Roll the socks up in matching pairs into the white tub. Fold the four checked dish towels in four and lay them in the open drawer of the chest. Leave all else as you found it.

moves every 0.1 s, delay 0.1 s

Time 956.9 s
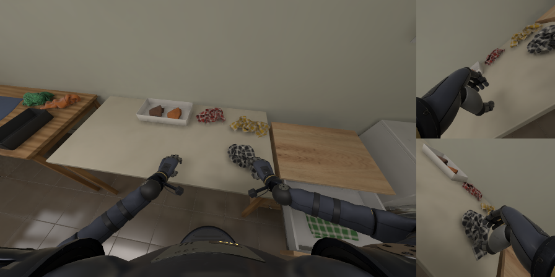C552 R557665326493593537483463591040t515519624i521574625m504574625r488574622l473577609e627594251 L462665329508593536478537410039t515480624i521426625m504426625r487426622l472424609e398619229 E500552

R499500500 B500500462
B500500469
L499500500 B500500476
B500500483
R499499501 L498500499 B500500491
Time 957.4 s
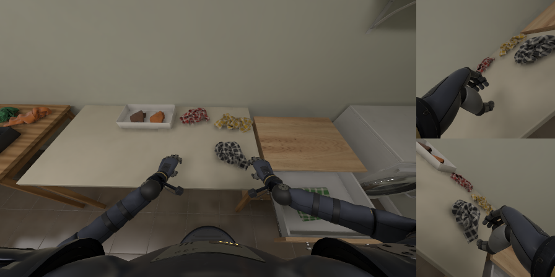C552 R557665326493593537483463591040t515519624i521574625m504574625r488574622l473577609e627595249 L462665329508593536478537410039t515480624i521426625m504426625r487426622l472424609e398619230 E500552

L499500499
hold
hold
hold
L500499500
R500499500e502502500 Le498503501
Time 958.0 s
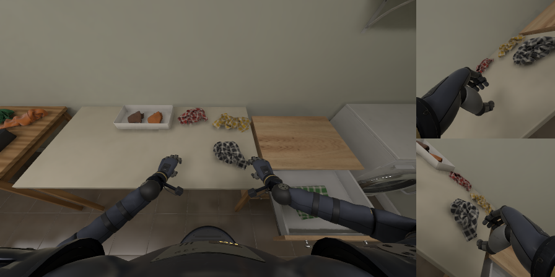C552 R557665327493593537483463591040t515519624i521574625m504574625r488574622l473577609e627595249 L462665329508593536478537410039t515480624i521426625m504426625r487426622l472424609e398619230 E500552

Re503504501 Le496507502
Re504505501 Le495509503
Re504506501 Le495509503
Re504507500 Le495511504
R501499499e505507500 Le494512505
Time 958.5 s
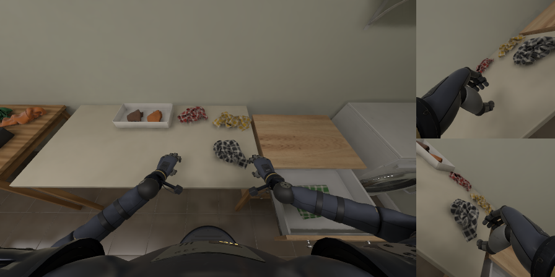C552 R557660327493593537483463591040t515519624i521574625m504574625r488574622l473577609e629592249 L462660329508593536478537410039t515480624i521426625m504426625r487426622l472424609e396618231 E500552

Re506508501 Le494514506
Re505509501 L501499500e494515506
Re505510501 Le494515506
Re505510501 Le495516506
Re505510501 Le495517506
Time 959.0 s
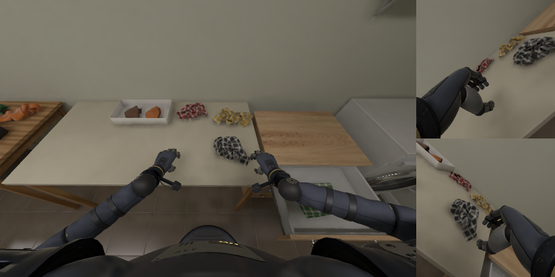C552 R557650326493593537483463591040t515519624i521574625m504574625r488574622l473577609e632587249 L462650329508593536478537410039t515480624i521426625m504426625r487426622l472424609e393615234 E500552

R500500500e504510501 Le495516507
Re504510501 Le495515507
Re504510501 Le496516507
Re504510501 Le496516508
Re503510501 Le496516508
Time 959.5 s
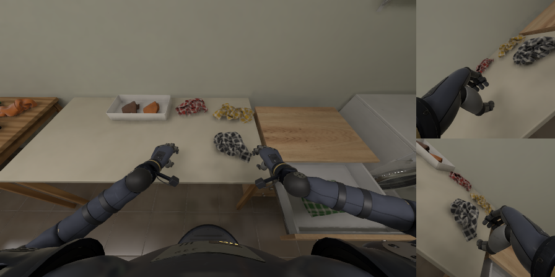C552 R557639326493593537483463591040t515519624i521574625m504574625r488574622l473577609e634581250 L462639329508593536478537410039t515480624i521426625m504426625r487426622l472424609e391613238 E500552

Re503510501 L500500500e497516508
R500500500e503509501 Le497514507
R500501500e502508500 L500501500e498511506
Re501506500 Le499508504
hold
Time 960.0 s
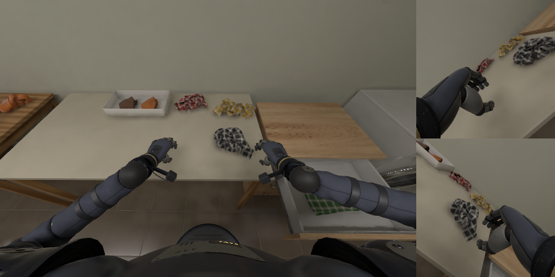C552 R557629326493593537483463591040t515519624i521574625m504574625r488574622l473577609e636576250 L462629329508593536478537410039t515480624i521426625m504426625r487426622l472424609e389611242 E500552

Re501502501 Le499504502
hold
hold
hold
hold
